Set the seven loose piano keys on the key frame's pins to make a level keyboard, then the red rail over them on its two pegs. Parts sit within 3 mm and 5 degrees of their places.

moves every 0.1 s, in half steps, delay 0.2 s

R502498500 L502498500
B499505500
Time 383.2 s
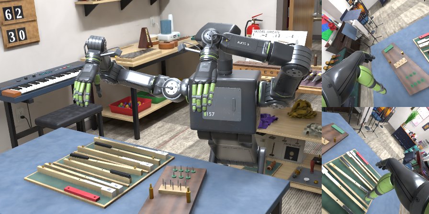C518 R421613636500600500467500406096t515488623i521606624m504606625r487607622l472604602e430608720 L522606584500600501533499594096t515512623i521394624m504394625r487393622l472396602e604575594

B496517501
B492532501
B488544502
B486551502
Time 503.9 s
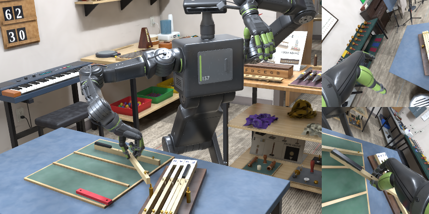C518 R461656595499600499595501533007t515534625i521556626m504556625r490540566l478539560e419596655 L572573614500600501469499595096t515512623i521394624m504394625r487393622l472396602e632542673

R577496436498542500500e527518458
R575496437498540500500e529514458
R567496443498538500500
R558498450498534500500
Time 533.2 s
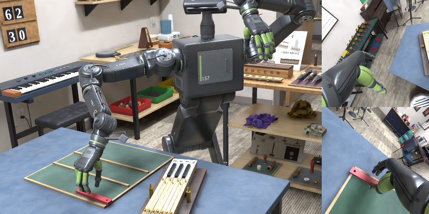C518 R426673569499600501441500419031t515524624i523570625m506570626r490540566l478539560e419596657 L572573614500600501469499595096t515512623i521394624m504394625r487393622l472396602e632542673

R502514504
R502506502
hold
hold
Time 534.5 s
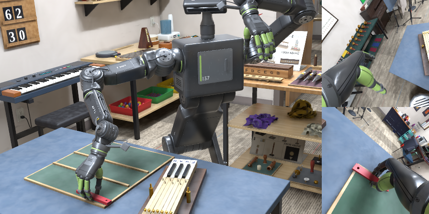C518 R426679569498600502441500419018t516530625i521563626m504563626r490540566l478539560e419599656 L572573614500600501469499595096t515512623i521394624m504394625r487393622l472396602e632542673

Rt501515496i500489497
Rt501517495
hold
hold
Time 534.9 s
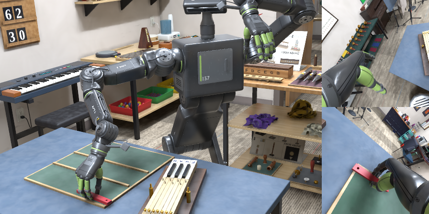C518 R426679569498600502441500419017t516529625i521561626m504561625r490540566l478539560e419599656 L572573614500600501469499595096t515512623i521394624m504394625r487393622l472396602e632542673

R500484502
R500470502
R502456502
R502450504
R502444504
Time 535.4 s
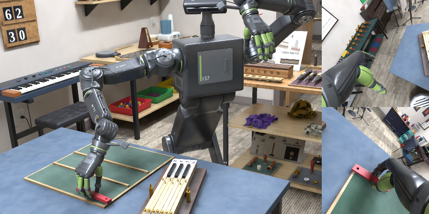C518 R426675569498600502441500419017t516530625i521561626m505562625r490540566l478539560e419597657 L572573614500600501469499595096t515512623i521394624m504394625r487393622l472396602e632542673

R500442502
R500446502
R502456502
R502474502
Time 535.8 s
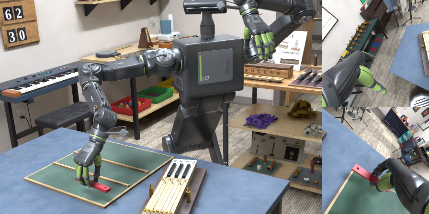C518 R426664569498600501441500419017t516530625i521561626m505562625r490540566l478539560e417593660 L572573614500600501469499595096t515512623i521394624m504394625r487393622l472396602e632542673

hold
hold
hold
hold
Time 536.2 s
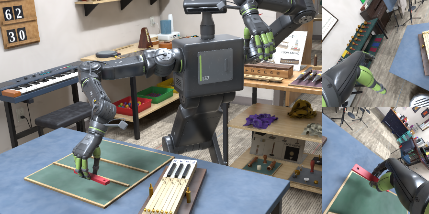C518 R426660569498600501441500419017t516530625i521561626m505562625r490540566l478539560e417592660 L572573614500600501469499595096t515512623i521394624m504394625r487393622l472396602e632542673

R526490498500496498500
R555482492500490496500
R575480486502486494500
R588480483502484494500
R600486479500484496500e519518459
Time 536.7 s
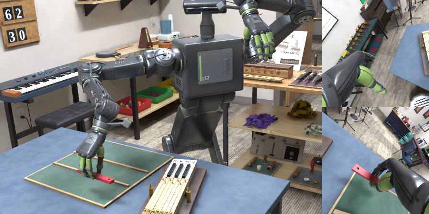C518 R431658568499600502444501417017t516530625i521561626m505562625r490540566l478539560e418594659 L572573614500600501469499595096t515512623i521394624m504394625r487393622l472396602e632542673

R606492480500482498500e526518454
R608494478500482498500e532528450
R608500480500482500500e538532447
R606498480500482500500
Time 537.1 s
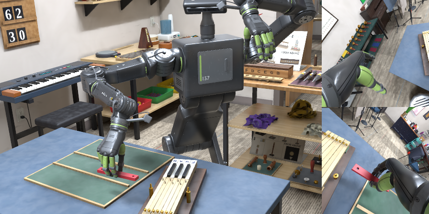C518 R452656564502600503455503411017t516530625i521561626m505562625r490540566l478539560e422598650 L572573614500600501469499595096t515512623i521394624m504394625r487393622l472396602e632542673

R602496482500482500500
R594496483500484500500
R581498486498486500500
R567500487498490500500
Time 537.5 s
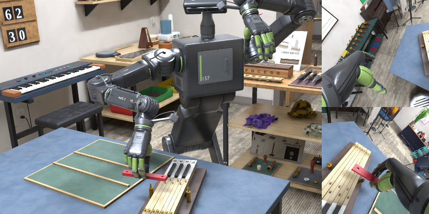C518 R475656559502600504467504406017t516530625i521561626m505562625r490540566l478539560e431604639 L572573614500600501469499595096t515512623i521394624m504394625r487393622l472396602e632542673

R555506492
R534514497
R516520499
R504514502
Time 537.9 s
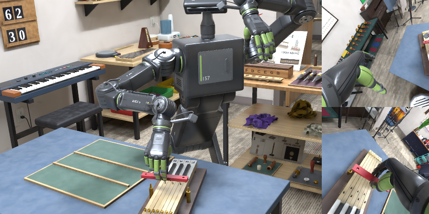C518 R490657556501600503474504403017t516530625i521561626m505562625r490540566l478539560e439608631 L572573614500600501469499595096t515512623i521394624m504394625r487393622l472396602e631542673

R502502502
hold
hold
hold
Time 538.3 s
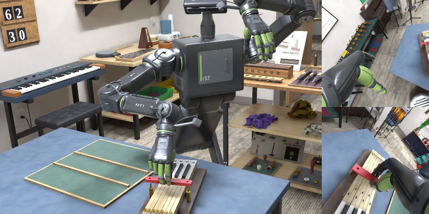C518 R492660555502600503474504403017t516530625i521561626m505562625r490540566l478539560e441610631 L572573614500600501469499595096t515512623i521394624m504394625r487393622l472396602e631542673

R502500502
R502504502
R502506502500498500500
R502506502
R502506502
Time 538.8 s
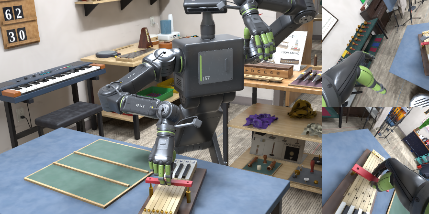C518 R492661555502600503475503403017t516530625i521561626m505562625r490540566l478539560e441610631 L572573614500600501469499595096t515512623i521394624m504394625r487393622l472396602e631542673

R502506502
R502506502
R502506502
R502508502
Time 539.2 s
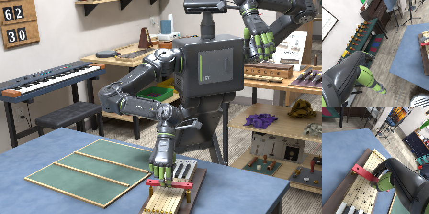C518 R492663555502600503475504403017t516529625i521561626m505562625r490540566l478539560e441611631 L572573614500600501469499595096t515512623i521394624m504394625r487393622l472396602e631542673

R502510502
R502510502
R500508502
R500504502
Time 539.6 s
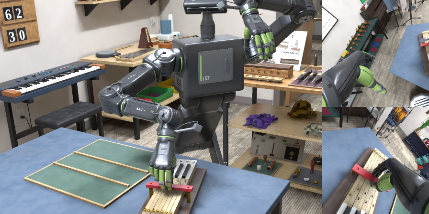C518 R493665555502600503475504403017t516529625i521561626m505561625r490540566l478539560e442612631 L572573614500600501469499595096t515512623i521394624m504394625r487393622l472396602e631542673

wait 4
Rt499502499i500500499m500501500
Rt500501500i500499500m500499500
Rt500498500i500502500m500502500
Rt500497500i499504500m500504500
Rt500492500i500511500m500510500
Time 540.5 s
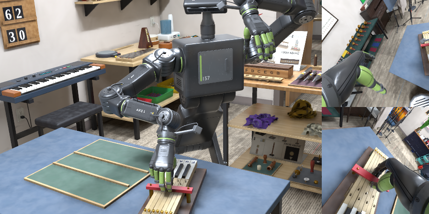C518 R492667555502600503475504403019t516528625i521562626m505562625r490540566l478539560e442612631 L572573614500600501469499595096t515512623i521394624m504394625r487393622l472396602e631542673

Rt500493499i501509500m501508500
Rt500496499i502505500
Rt500500499i502500499m501501500
Rm501500500
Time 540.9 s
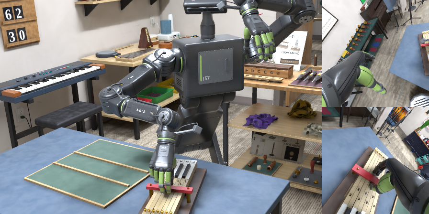C518 R492667555502600503475504403036t516521625i522572626m505571625r490540566l478539560e442612631 L572573614500600501469499595096t515512623i521394624m504394625r487393622l472396602e631542673

Ri501500500
Rt499501500
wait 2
R502478504t500488500i500512500m500512500
R502458504t500487500i500513500m500513500
R506440506
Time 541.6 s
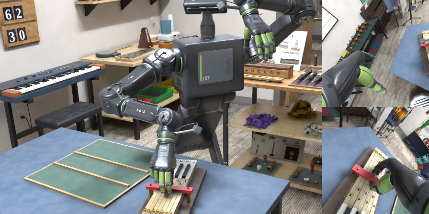C518 R492666555502600503475504403035t515522624i523572626m506572625r490540566l478539560e442612631 L572573614500600501469499595096t515512623i521394624m504394625r487393622l472396602e631542673

R511430515e499470492
R520426532e498474494
R529430546e498480496
R534442553
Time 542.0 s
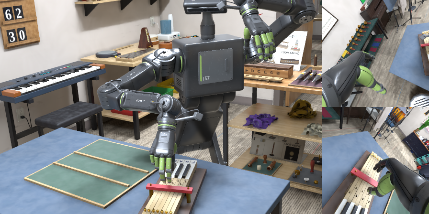C518 R494653557502600503475503403060t515510624i523584626m506584625r490540566l478539560e441608630 L572573614500600501469499595096t515512623i521394624m504394625r487393622l472396602e631542673

R536454555
R534462549
R527470540
R516482523
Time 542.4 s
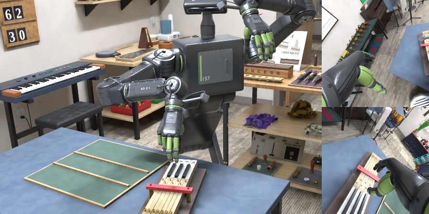C518 R501642568502600503475503403060t515509624i523584626m506584625r490540566l478539560e440605630 L572573614500600501469499595096t515512623i521394624m504394625r487393622l472396602e631542673

hold
hold
hold
hold
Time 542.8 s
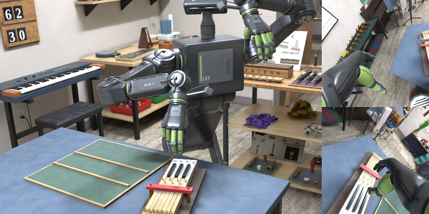C518 R504639572502600503475503403060t515509624i523584626m506584625r490540566l478539560e441604629 L572573614500600501469499595096t515512623i521394624m504394625r487393622l472396602e631542673

hold
hold
hold
hold
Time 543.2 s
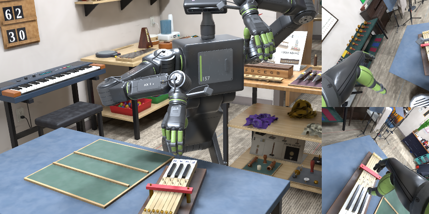C518 R504639572502600503475504403060t515509624i523584626m506584625r490540566l478539560e441604629 L572573614500600501469499595096t515512623i521394624m504394625r487393622l472396602e631542673

hold
hold
hold
hold
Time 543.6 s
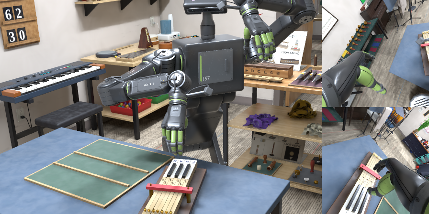C518 R504639572502600503475504403060t515509624i523584626m506584625r490540566l478539560e441604629 L572573614500600501469499595096t515512623i521394624m504394625r487393622l472396602e631542673

done
